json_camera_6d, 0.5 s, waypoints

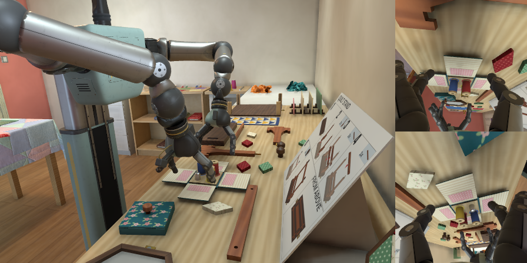R -15 117 749, 23 79 57, -85 -12 51, 106, tips 0 -62 145, 23 100 131, 0 61 147, -23 102 129. L 64 65 965, -10 99 -14, 95 5 -32, 105, tips 0 62 145, 23 -102 129, 0 -61 147, -23 -100 132. Camera 397, -6 -96 -28
{"right": {"position": [-0.015, 0.117, 0.749], "rotation": [-0.472, 0.601, -0.646, -0.852, -0.122, 0.509], "gripper": 0.106, "thumb": [0.000, -0.062, 0.145], "index": [0.023, 0.100, 0.131], "middle": [0.000, 0.061, 0.147], "ring": [-0.023, 0.102, 0.129]}, "left": {"position": [0.064, 0.065, 0.965], "rotation": [0.307, 0.160, 0.938, 0.947, 0.048, -0.318], "gripper": 0.105, "thumb": [0.000, 0.062, 0.145], "index": [0.023, -0.102, 0.129], "middle": [0.000, -0.061, 0.147], "ring": [-0.023, -0.100, 0.132]}}

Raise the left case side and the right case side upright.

{"right": {"position": [-0.017, 0.127, 0.730], "rotation": [-0.289, 0.601, -0.745, -0.945, -0.052, 0.324], "gripper": 0.105, "thumb": [0.000, -0.062, 0.145], "index": [0.023, 0.103, 0.128], "middle": [0.000, 0.060, 0.146], "ring": [-0.023, 0.103, 0.129]}, "left": {"position": [0.064, 0.064, 0.965], "rotation": [0.307, 0.160, 0.938, 0.947, 0.048, -0.318], "gripper": 0.106, "thumb": [0.000, 0.062, 0.145], "index": [0.023, -0.102, 0.130], "middle": [0.000, -0.061, 0.147], "ring": [-0.023, -0.104, 0.128]}}
